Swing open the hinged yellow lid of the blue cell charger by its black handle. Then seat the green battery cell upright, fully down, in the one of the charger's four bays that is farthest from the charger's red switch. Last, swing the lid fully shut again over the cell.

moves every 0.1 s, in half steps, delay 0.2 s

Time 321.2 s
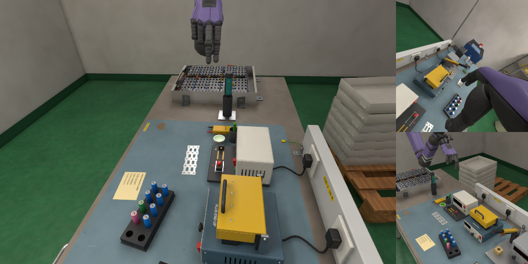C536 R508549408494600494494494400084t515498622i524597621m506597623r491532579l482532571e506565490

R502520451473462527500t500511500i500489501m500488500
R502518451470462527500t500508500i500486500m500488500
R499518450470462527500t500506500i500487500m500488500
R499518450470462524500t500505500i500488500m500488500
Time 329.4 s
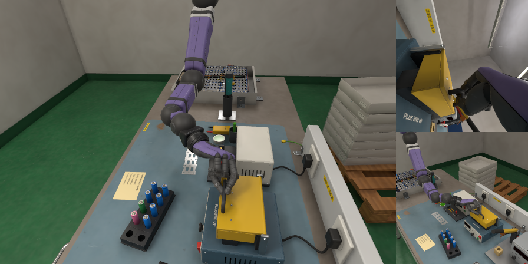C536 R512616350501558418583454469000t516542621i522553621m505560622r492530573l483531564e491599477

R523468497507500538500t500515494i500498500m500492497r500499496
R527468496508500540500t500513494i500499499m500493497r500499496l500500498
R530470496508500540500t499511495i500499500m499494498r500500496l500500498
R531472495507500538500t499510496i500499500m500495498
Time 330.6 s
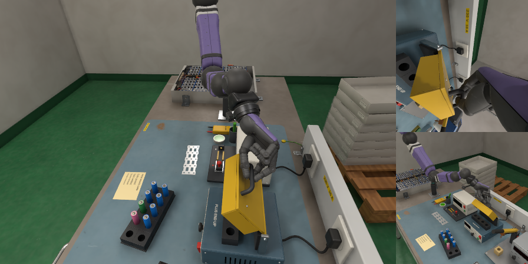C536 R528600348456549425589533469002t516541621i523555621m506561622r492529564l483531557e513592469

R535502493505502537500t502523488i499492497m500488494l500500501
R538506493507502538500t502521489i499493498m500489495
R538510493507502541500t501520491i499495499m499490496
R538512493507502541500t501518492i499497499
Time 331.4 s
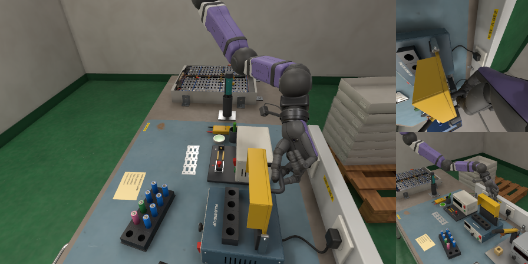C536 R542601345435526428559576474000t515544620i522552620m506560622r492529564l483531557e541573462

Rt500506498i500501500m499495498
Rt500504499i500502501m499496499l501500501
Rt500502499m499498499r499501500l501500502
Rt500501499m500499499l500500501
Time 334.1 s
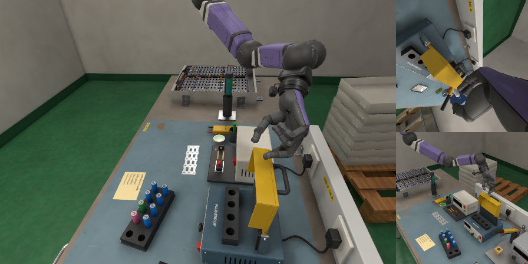C536 R531583352417530453556554437028t515526622i524569623m507570623r491531578l482532570e544569461

R431520509475540469500
R435526508476540470500
R438530508476540470500
R442534509476540467500
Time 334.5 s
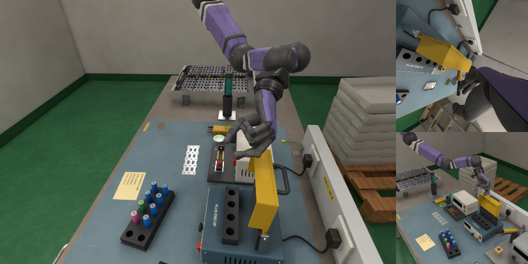C536 R516585354415544472543530415028t515526622i524569623m507570623r491532578l482532570e538572460

R442534509476540467500
R442532509475540469500
R440534511475540469500
R440534511476540467500
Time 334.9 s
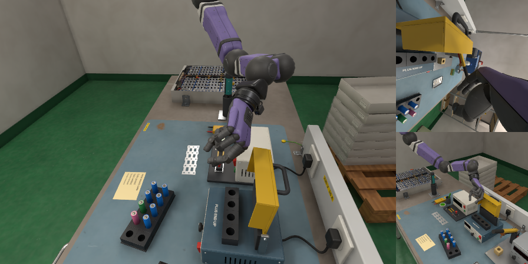C536 R503592356421560487520506402028t515526622i524569623m507570623r491532578l482532570e532576460

R440534511478540469500
R440534511478540469500
R439536512475538469500
R436536512475540469500
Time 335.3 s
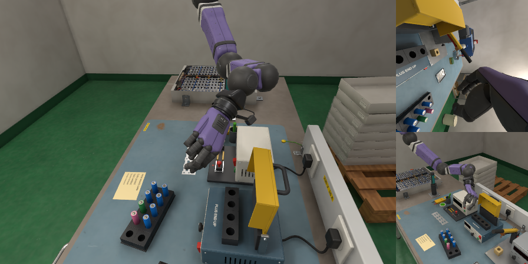C536 R491600359435576497490488401028t515526622i524569623m507570623r491532578l482532570e526578460

R436538515476540467500
R436536512476540467500
R431540515475540469500
R429542516475540469500
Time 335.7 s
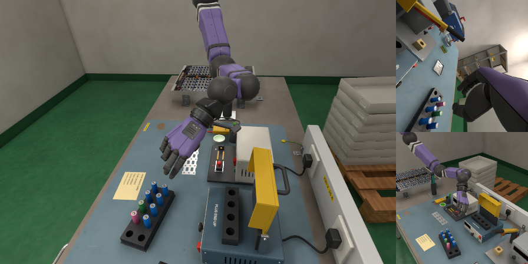C536 R479608361454589499458477412028t515526622i524569623m507570623r491532578l482532570e519580460

R428548518476540467500
R426552516476538467500
R433564515476538470500
R446578514479536473500
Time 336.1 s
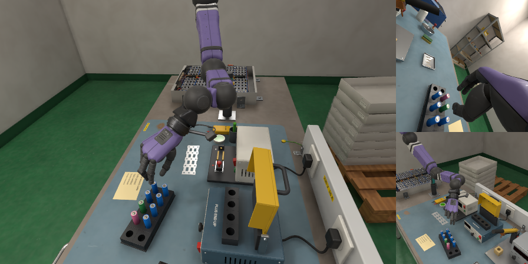C536 R465617364475597493430477433028t515526622i524569623m507570623r491532578l482532570e510583461

R467574510485526479500
R484558504490514487500
R496536501
R500516500
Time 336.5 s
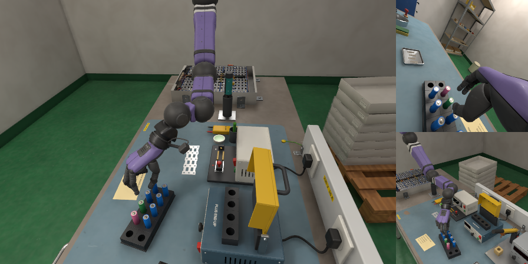C536 R454632367492598483412485455028t515526622i524569623m507570623r491532578l482532570e502587464

R500504500
hold
hold
R500500500
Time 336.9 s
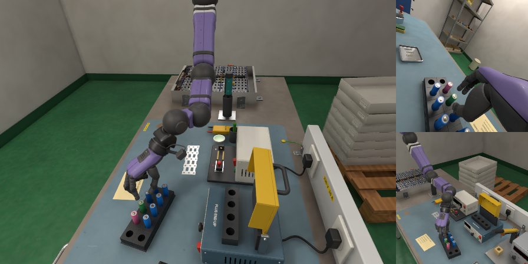C536 R453637367494598482411486457028t515526622i524569623m507570623r491532578l482532570e502588465

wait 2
R492510491
R485522484
R485528484
R492532491
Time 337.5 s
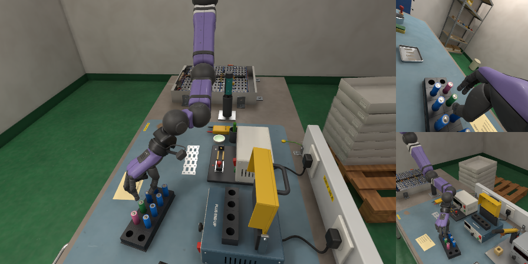C536 R453638366493598482411486457028t515526622i524569623m507570623r491532578l482532570e501588465

R497534497
R499530499
R499516499
R500506500
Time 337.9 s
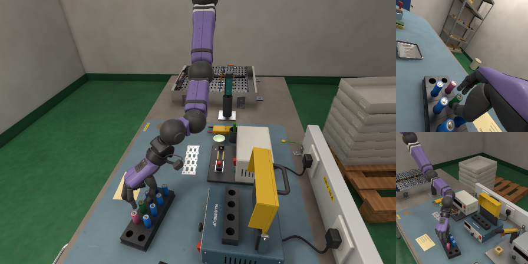C536 R451644364493598482411486457028t515526622i524569623m507570623r491532578l482532570e499585462

hold
hold
Rt500505500i500496500m499495500
Rt500511500i500489499m499489500
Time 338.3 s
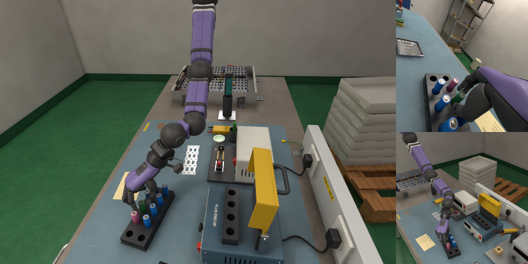C536 R450646364493598482411486457028t515526622i524569623m507570623r491532578l482532570e499585462

Rt500505498i500498499m500497499r500500499l501500500
Rt500502500i500498500m500498500l500500501
Rt500501499m500499499
Rt500505499i499497500m500495499r500499498l500500499
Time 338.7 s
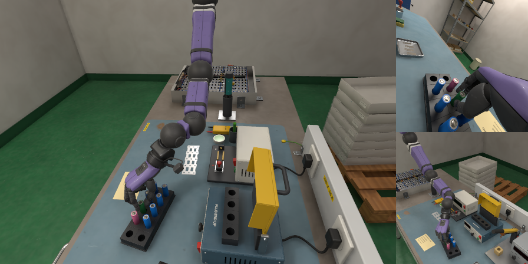C536 R451646364493598482411486457015t515533622i524563622m506563623r491532578l482532570e499585462

Rt501510497i499495499m500493498r500499496l501499497
Rt500499500i500496499m500501500r500499500l500501500
Rt500501500i500499500m500501500r500500501
Rt500506498i500498500m500498499r500500499l501500500
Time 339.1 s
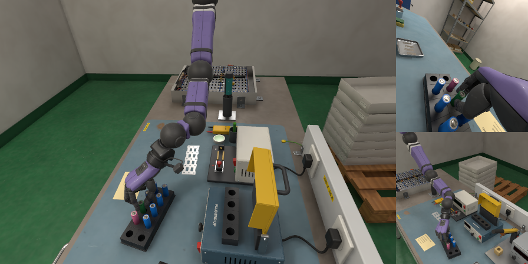C536 R451646364493598482411486457012t516534621i523562623m506561622r491531577l482532569e499585462

Rt501511497i499497500m500496499r500499496l502499496
Rt500506498i499498499m500498499
R500496500t501506498i499497499m500498499r500499496l502499496
R500478500t501506498m500497499r500499496l501499496
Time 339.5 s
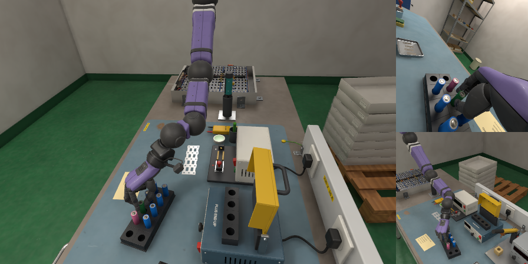C536 R451646364493598482411486457012t515535621i524562623m506561622r492530575l483531567e499585462

R500456500t501507498i500496499m500496499r500499496
R500438497r500499496l501500496
R501428499t500508498r500499496
R500430500t501509497i499496499m499496498r500499496l501500497
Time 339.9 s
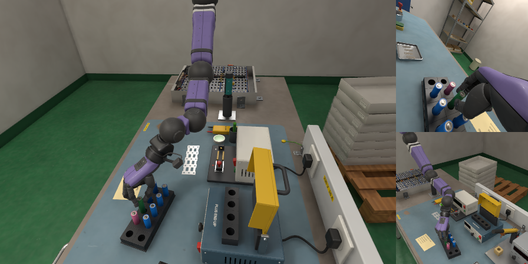C536 R451640364494598481411486457012t516535621i524562623m506561622r492529571l483530562e499585463

R500442500t501511496i499495499m499495498r500499496l500500498
R500466500r500500496l500500498
R500486500
Ri499494499r500500497l500501499
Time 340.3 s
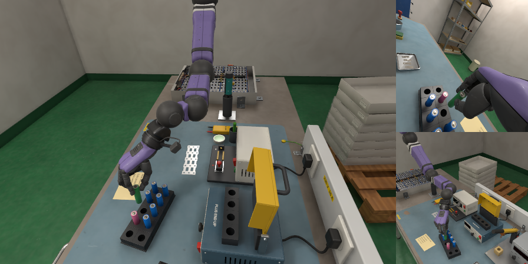C536 R451627364494598481411486457011t516535621i524562623m506560622r492528568l484530559e500584462

Rt500507498i499496499m500497499r500500497
hold
Rr500501498
hold
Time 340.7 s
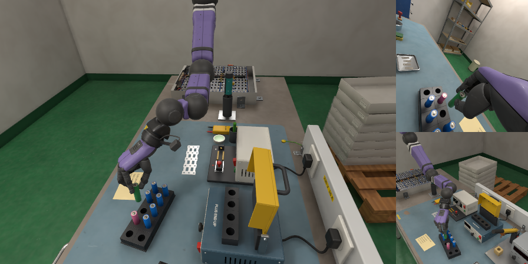C536 R451626364494598481411486457011t515535622i524562623m506560622r492528565l483531557e500583461

hold
R508490500487496501500
R521476502473488501500
R540464506465474501500
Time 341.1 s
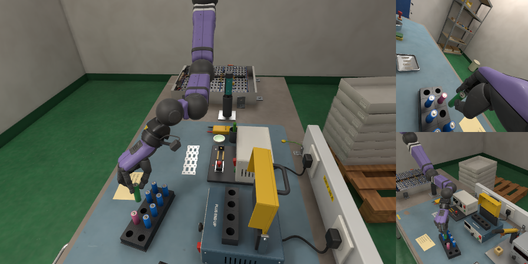C536 R451626364493598481411486457011t515534622i523561623m506560622r492529564l483531557e500583461

R552448505463464502500t501510496
R566446505470456504500t501511496i499496499m500496499
R578452502479448504500t502512496i499495499
R588468498490444507500
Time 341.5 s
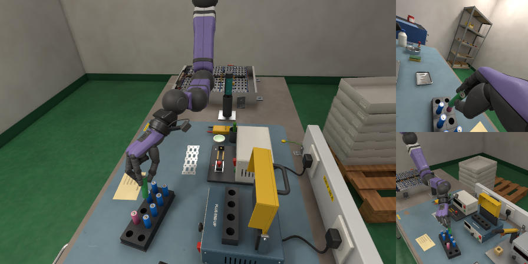C536 R460617364498590457421472445011t515535622i523561623m506560622r492529564l483531557e501599475

R591484498497444508500t501511496
R596494495504444510500
R593500495511444511500
R592500494515444513500
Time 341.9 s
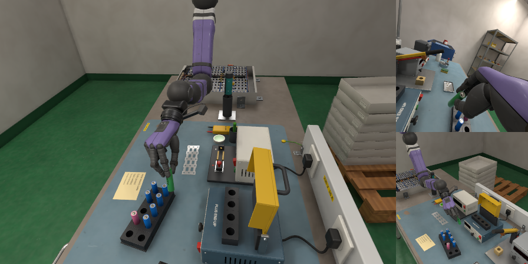C536 R478611364511588454449465421011t515535622i523561623m506560623r492529564l483531557e499607487

R592500494517446514500
R593500495520448514500
R595504494522450514500
R588512490528454512500
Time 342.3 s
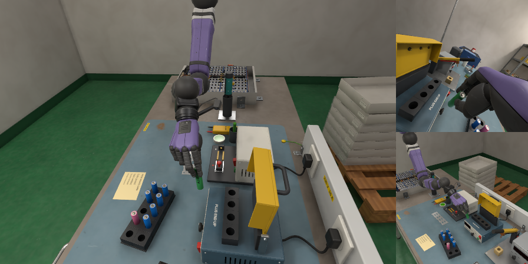C536 R498612364516594469487471405011t515535622i523561623m506560623r492529564l483531557e496605483

R579522487531460509500
R560524489523476506500
R541524493510490502500
R523520500t501509496i500496499
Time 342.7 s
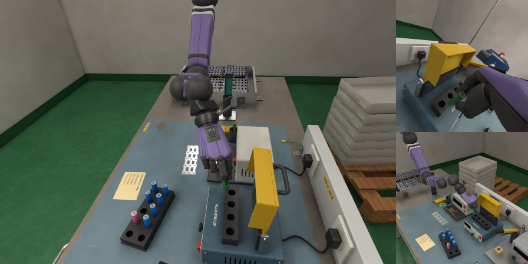C536 R515615363513599492518490402011t515535622i523561623m506560623r492529564l483531557e495593469

R509508497t501507497i500497499m500497498
hold
Rm500497499
hold
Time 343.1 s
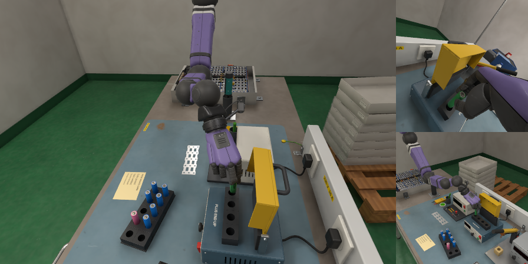C536 R519618362513599494520492402011t515535621i524561623m506560622r492529564l483531557e498591467

hold
hold
R497504503
R496508504
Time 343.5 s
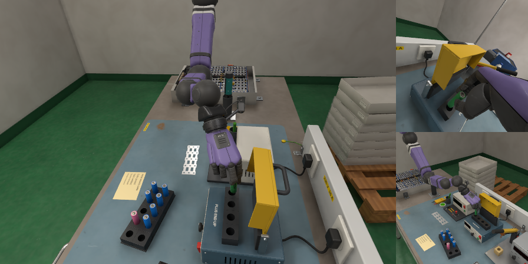C536 R519618362513599494520492402011t515534621i524561623m506560622r492529564l483531557e498591467

R496508504
R499504501
hold
hold
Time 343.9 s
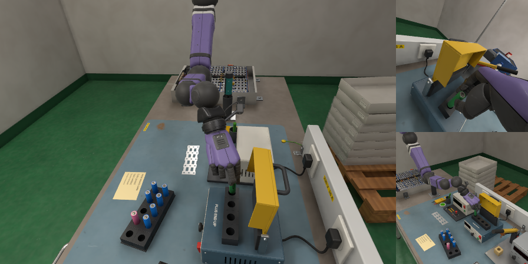C536 R518619363513599494520492402011t515534621i524561623m506560622r492529564l483531557e498592468

hold
R499502499
R497504497
R499510499
R499514499
hold
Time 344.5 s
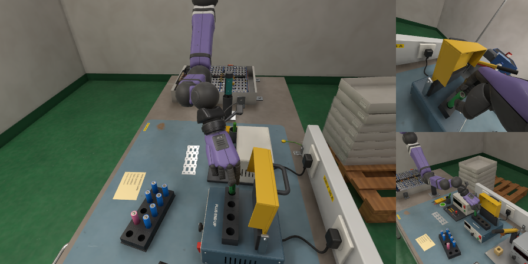C536 R518620363513599494520492402011t515534621i524561623m506560622r492529564l483531557e498592468

hold
R500504503t501509497i499496499
Rt501510497m500496498
Rt501514495i499493498m500494497l501500501
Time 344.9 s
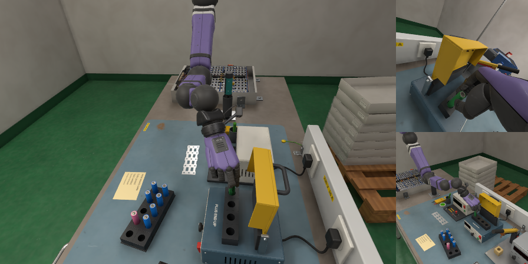C536 R518621362513599494520492402011t515535621i524561623m506560622r492529564l483531557e498592469

Rt503522490i498488497m500490495l501500502
Rt504529485i497484495m500486493l501500501
Rt504530485i497484495m499485493
hold
R501510501t504528486i498485495m499487494
R501520501t504527487m501489495
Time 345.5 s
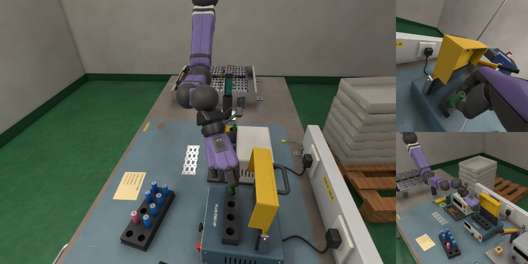C536 R518622363513599494520492402009t515536621i523561622m506559622r492529564l483531557e498592469

R501526501t503524489i498485496m502491496
R503528503i497486496m501492496
R504530504t502523489r499500498
R504530504t501521491i497489497m500493497
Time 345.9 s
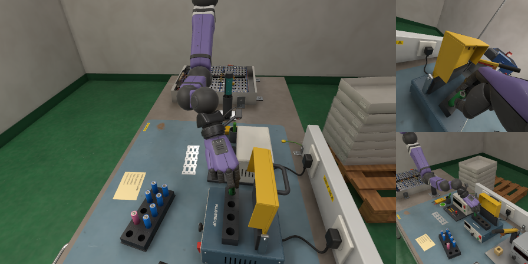C536 R518624362513599494520492402008t516536621i525561623m505557621r492529564l483531557e498593470

R504530504500500500500t501518492i497490497m500495497
R504530504t501517493i498491498m500496498
R504524504t501516494
R503518506t502519493i498490497
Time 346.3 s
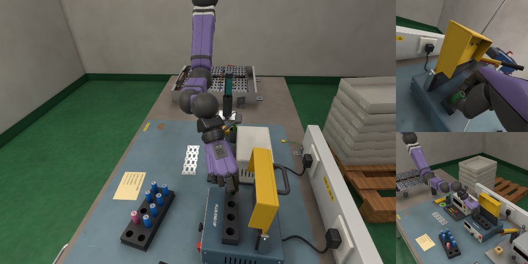C536 R518628363513599494520491402008t516536621i524561623m506557621r492529564l483531557e499595471

R503506506t503521491i497489497m500495499
R501500504t503522490i497488496m500495498
R503498503t503523489i497486496m500493497
hold
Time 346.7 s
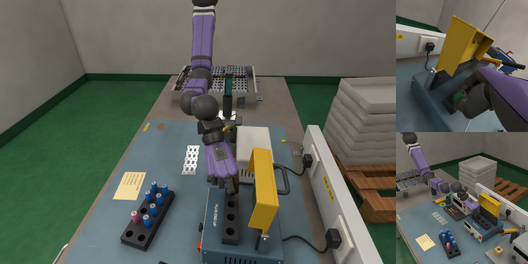C536 R518629363513599494520491402008t515536621i524561623m506557621r492529564l483531557e499595472

Rt504524489i498484496m500492497
R503500500
Rt503518493i498488497m500494498r500500499l501500500
Rt501507497i498497499m500499499l501500500
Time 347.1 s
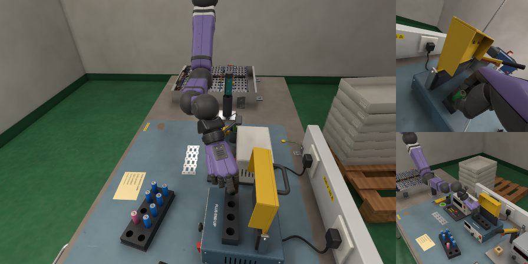C536 R518629363513599494520492402008t515536621i524562623m506557621r492529564l483531557e499595472

Rt500500499i499502500m500501500r500500501l500500501
Rt500499499i499504500m500503500r499500500l500500501
Rt500498499i500504500m500504500r499500500
Rt500497500i500504500m500505500r500500499
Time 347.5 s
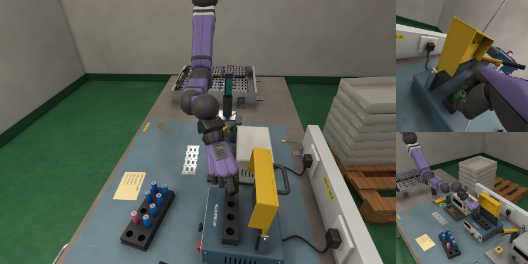C536 R518629363513599494520492402011t515534621i524563623m506558621r492529565l483531557e499595471

Rt500493501i500506500m500509501r500501504l500499505
Ri500504500m500509501r500501506l501499507
Ri500502500m500506501l500500506
Rr500500506l500501504
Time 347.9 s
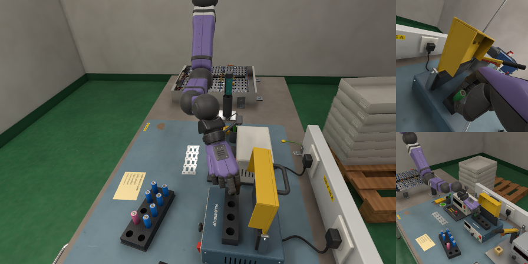C536 R518629363513599494520492402022t514530621i523569623m506565622r492529567l482531559e499595472

R499496499r500500505l499502505
R497476500l500502505
R492452500497500503500t501499500r499502504l500501506
R490432496483494508500
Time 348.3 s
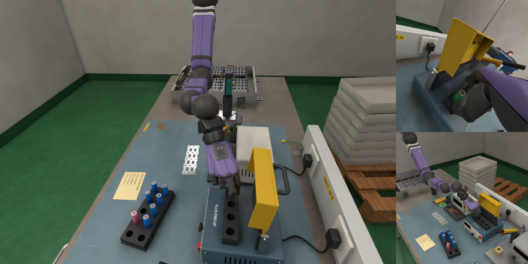C536 R518628363513599494520492402027t514527622i523569623m506569622r492529575l482531566e499595471

R492422494469488517500l500500502
R493420490462486526500l500500501
R493418482459484532500
R493418479460484539500
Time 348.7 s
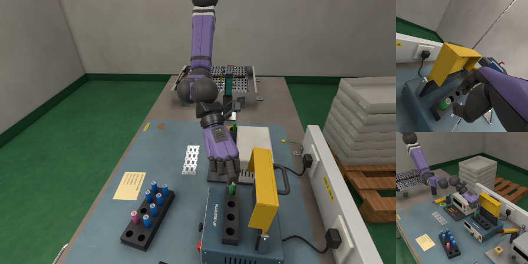C536 R516613362505598479526479406028t515526622i523569623m506569622r491531578l482532570e498596472

R490422479463486542500
R495426480467488544500
R495426477468488545500
R502426476471490551500
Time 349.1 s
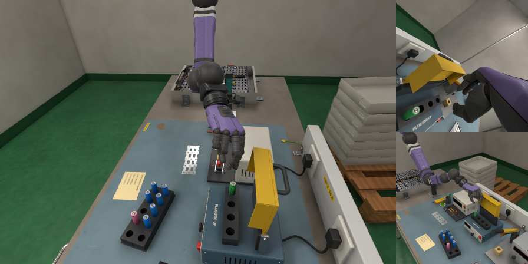C536 R514596356483587453544464418028t515526622i523569623m506569622r491531578l482532570e503599475

R512430475475490552500
R533440473482490554500
R550452471487488555500
R570472474494488557500
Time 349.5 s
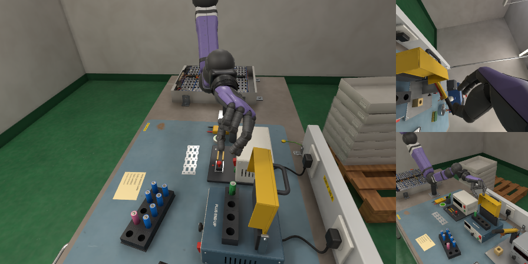C536 R514580351461566436563468429028t515526622i523569623m506569622r491531578l482532570e509598474

R577490478499488557500
R579504484505488557500
R578512488511488557500
R572524496515488555500
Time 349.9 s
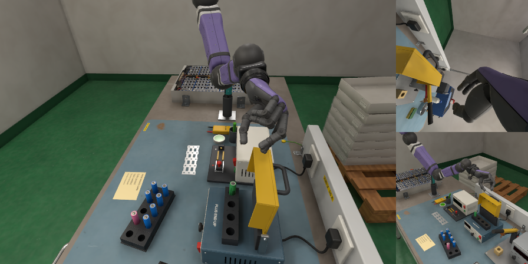C536 R528574345445544429577494436028t515526622i523569623m506569622r491531578l482532570e521592470

R566534502518488553500
R556546512521488553500
R551552517524488553500
R545556523526488550500
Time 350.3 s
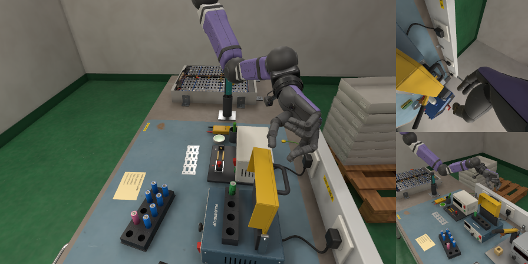C536 R543580345437529428578531445028t515526622i523569623m506569622r491531578l482532570e534585468

R538558522528488548500
R524552513532492544500
R508548503535494539500
R492536491528498526500
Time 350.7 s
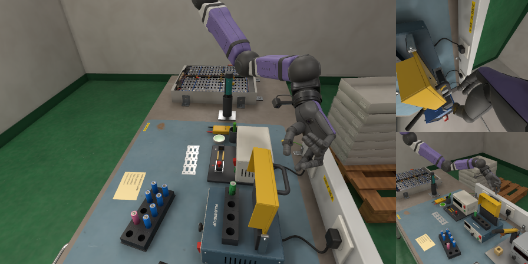C536 R551591349435519426564566460028t515526622i523569623m506569622r491531578l482532570e544580468

R476532484517500514500
R469524480508500506500
R471518478
R482510487
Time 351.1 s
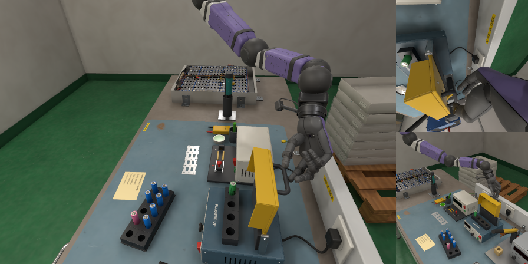C536 R549599347433519429551582474028t515526622i523569623m506569622r491531578l482532570e548568462

hold
R500502500
hold
Rt500504500i500495500m500497500
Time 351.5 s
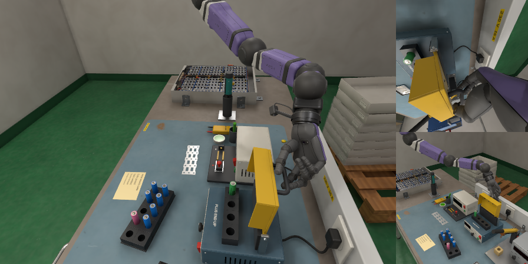C536 R546601345433520429551582474028t515526622i523569623m506569622r491531578l482532570e546566461

hold
Rt500504501i500494500m500496501
Rt500504500i500494499m501496500
Rt500504500i500495499m501496500
Rt500505500i500496499m500495500
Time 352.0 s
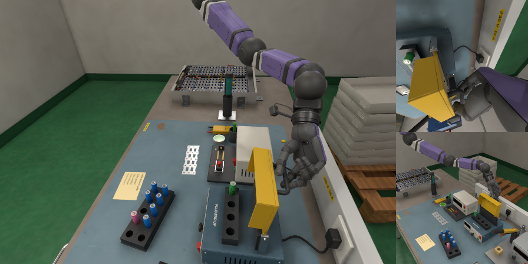C536 R546601345433520429552582474021t515529622i523565623m506566623r491531578l482532570e546566460

Rt500504500m500495500
Rt500504500m500495500
Rt499504500m500499500
Rt499504500m500501500
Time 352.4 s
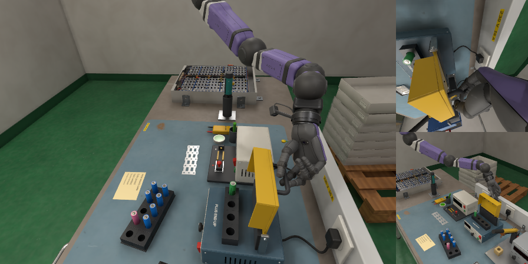C536 R546601345433520429552582474011t516534622i523559622m506561623r491531578l482532570e546567461

hold
Rt501507497i500501500m500494498r500500499l501500500
Rt502515493i499497499m499490496r501499496l501500497
Rm499490496l502499496
R499500501500500497500r500499496
R489494503497500486500t501514494i500498500m499490496r500499496l502500496
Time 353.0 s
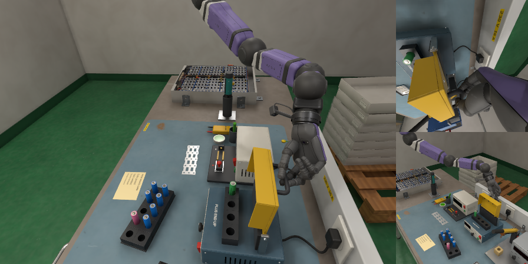C536 R546601345433520429552582474005t515539622i523559622m507560623r491531578l482532569e546567461

R476488504495500474500t502516492i500497499m499488495r500499496l501500496
R463486505495500466500t502517492i499496499m499486494r500499496
R460488505493500462500t502517492r500499496l501499496
R460490505492500460500t502517492m500485494r500499496l501500496
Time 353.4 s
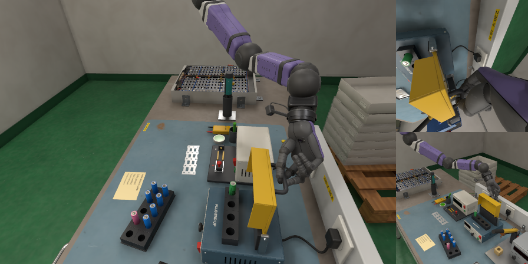C536 R543600345435525428559576473002t515541621i523556621m506561623r492530573l483531564e542573462

R460492505493500462500r500499496
R460494505492500463500r500499496l500500498
R460496505492500463500r500500496l500500498
R460498505492500463500
